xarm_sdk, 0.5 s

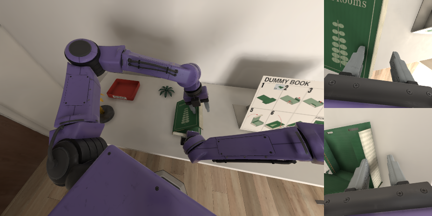R 365 26 36, 48 17 -86, -81 -30 -51, 38. L 479 32 155, 16 -43 -89, 30 -83 46, 54. Base. Head 30 53. Camera 114 37 582, 52 30 -80, 50 -87 0
right.set_servo_cartesian([365.5, 26.3, 35.9, -149.3, -0.3, -70.0])
right.set_gripper_position(348)
left.set_servo_cartesian([479.4, 31.6, 155.5, 152.5, 0.0, 19.8])
left.set_gripper_position(488)
base.move(0.0, 0.0, 0.0)
head.move(30.1, 53.0)

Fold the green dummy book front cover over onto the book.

right.set_servo_cartesian([362.0, -14.0, 44.7, -157.1, 4.4, -69.2])
right.set_gripper_position(346)
left.set_servo_cartesian([487.8, 11.0, 120.2, 148.5, -0.2, 19.8])
